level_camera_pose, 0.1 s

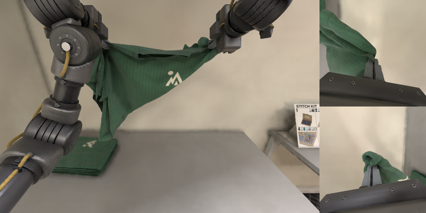R 180 -2 524, -9 35 93, 3 94 -35, 3. L -185 0 523, 8 34 94, 3 -94 34, 3. Base. Head 0 24. Camera 673, 0 41 91, 100 0 0
R545500381491535593503594465003 L454500381508534594503406534003 B500500500 E500500

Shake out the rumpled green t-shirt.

R545499381492535593503594465000 L454500381508534594503406534000
